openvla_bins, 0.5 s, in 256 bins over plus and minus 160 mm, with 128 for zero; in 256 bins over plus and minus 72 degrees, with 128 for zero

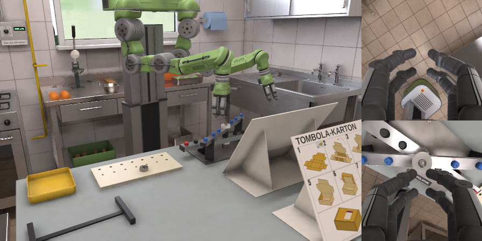R 184 -30 1344, 1 95 31, -46 28 -84, 13, tips 19 -15 147, 18 15 147, -18 14 147, -18 -15 147. L 537 -132 1745, 35 90 25, -8 30 -95, 18, tips 18 17 146, 18 -17 147, -18 -17 147, -18 17 147. Base. Camera 554, -1 -95 -31

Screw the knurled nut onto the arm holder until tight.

108 130 113 128 130 129 77 128 118 128 128 139 128 128 139 128 128 117 128 128 128 128 128 128 128 36 128 128 128 128 128 128 128 128 128 128 128 128 128 128 128
